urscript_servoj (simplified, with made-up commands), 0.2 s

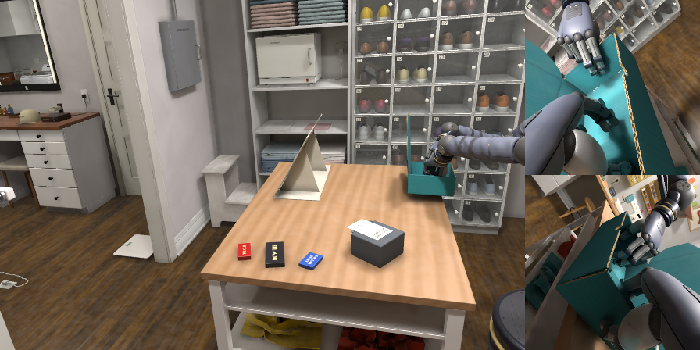R joints 26 32 -21 100 79 -65 -72, 557 -131 879, 44 27 -86, 1 95 30, 10, tips 16 37 122, 23 62 124, 7 61 125, -10 43 56, -22 42 51. L joints 86 34 -99 90 102 -43 -36, 555 48 887, 10 1 -99, -13 99 0, 48, tips 15 -15 124, 24 -79 125, 7 -78 125, -10 -40 66, -21 -39 59. Torso joints 670. Base. Camera 725 1599 1523, 31 -88 -36, -95 -30 -7
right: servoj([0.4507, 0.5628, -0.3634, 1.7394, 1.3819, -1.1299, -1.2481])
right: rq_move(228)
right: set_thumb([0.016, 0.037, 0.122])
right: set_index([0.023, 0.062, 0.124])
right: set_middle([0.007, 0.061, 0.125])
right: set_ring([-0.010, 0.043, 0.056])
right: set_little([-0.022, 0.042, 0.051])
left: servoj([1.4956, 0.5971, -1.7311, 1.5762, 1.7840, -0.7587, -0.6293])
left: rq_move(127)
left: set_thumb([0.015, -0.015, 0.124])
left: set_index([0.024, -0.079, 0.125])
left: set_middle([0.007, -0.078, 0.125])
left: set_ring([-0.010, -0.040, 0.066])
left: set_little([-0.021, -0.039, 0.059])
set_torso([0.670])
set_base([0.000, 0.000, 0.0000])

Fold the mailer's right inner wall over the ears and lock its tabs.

right: servoj([0.4478, 0.5627, -0.3607, 1.7390, 1.3844, -1.1269, -1.2497])
right: rq_move(255)
right: set_thumb([0.022, 0.057, 0.114])
right: set_index([0.021, 0.048, 0.119])
right: set_middle([0.006, 0.045, 0.116])
right: set_ring([-0.010, 0.043, 0.057])
left: servoj([1.4923, 0.5962, -1.7288, 1.5732, 1.7866, -0.7579, -0.6351])
left: rq_move(124)
left: set_thumb([0.015, -0.014, 0.124])
left: set_ring([-0.010, -0.041, 0.066])
